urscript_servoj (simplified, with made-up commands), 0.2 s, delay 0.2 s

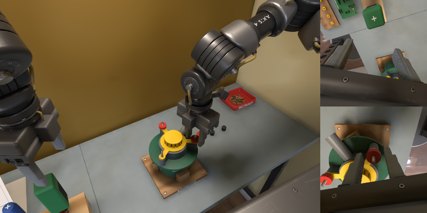R joints 122 3 -103 113 -67 25 94, 410 -14 957, 0 0 -100, -95 -31 0, 38. L joints 157 45 -129 123 -80 44 40, 386 346 1093, 0 0 -100, 90 -43 0, 74. Torso joints 628. Camera 70 231 1432, 71 -29 -65, -41 -91 -4
right: servoj([2.1226, 0.0507, -1.7987, 1.9751, -1.1637, 0.4290, 1.6327])
right: rq_move(167)
left: servoj([2.7447, 0.7912, -2.2453, 2.1519, -1.3884, 0.7642, 0.7059])
left: rq_move(83)
set_torso([0.628])

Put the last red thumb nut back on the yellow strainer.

right: servoj([2.1962, 0.0733, -1.7664, 1.9426, -1.1923, 0.5227, 1.5376])
left: servoj([2.7460, 0.7915, -2.2446, 2.1535, -1.3885, 0.7648, 0.7073])
